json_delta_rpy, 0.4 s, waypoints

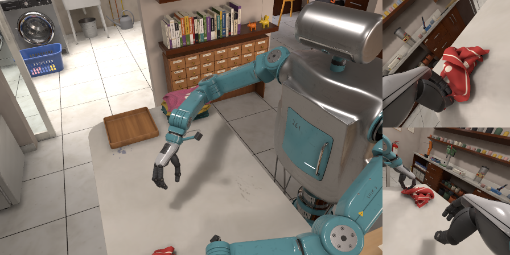R 570 -153 122, 4 37 -93, 96 25 14, 39, tips 15 20 125, 22 74 125, 4 74 125. L 673 162 15, 0 0 -100, -93 36 0, 5, tips 16 -38 123, 21 -57 123, 4 -60 124. Base. Camera 757 537 899, -30 -73 -61, -90 43 -7

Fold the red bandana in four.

{"right": {"position": {"x": 0.4, "y": 0.2, "z": -0.2}, "rotation": {"roll": -0.4, "pitch": -0.4, "yaw": 0.3}, "thumb": {"thumb_x": 0.1, "thumb_y": -0.2, "thumb_z": 0.0}, "index": {"index_x": 0.0, "index_y": 0.1, "index_z": 0.0}, "middle": {"middle_x": 0.0, "middle_y": 0.1, "middle_z": 0.0}}, "left": {"position": {"x": 1.2, "y": 0.0, "z": -4.2}, "rotation": {"roll": 0.2, "pitch": -0.3, "yaw": 0.1}, "grip": 0.00, "thumb": {"thumb_x": 1.5, "thumb_y": -12.0, "thumb_z": -3.3}, "index": {"index_x": -0.2, "index_y": 4.5, "index_z": -0.7}, "middle": {"middle_x": 0.0, "middle_y": 3.3, "middle_z": -0.3}}, "base": {"forward": 0.4, "left": -0.1, "turn_left": 0.0}}
